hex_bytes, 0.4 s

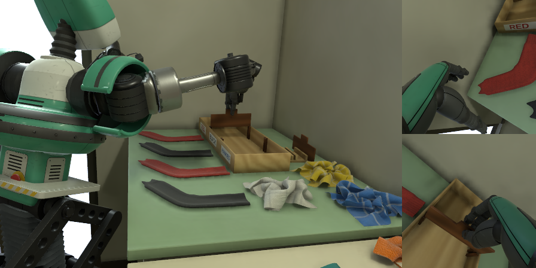R 135 252 1306, -2 100 5, -30 -5 95, 0, tips 13 38 124, 22 53 125, 3 52 125, -10 43 56, -22 42 51. L -259 217 1293, 0 100 0, -43 0 -90, 96, tips 15 12 123, 21 -106 124, 4 -106 125, -13 -107 122, -28 -104 102. Base. Camera 377, 1 26 97, 100 -4 0

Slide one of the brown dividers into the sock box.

8007FF861800800800FFF800800800800800800800800800800800800800800800800800800800800800000800800800800800800800800800800800800800800800800800800
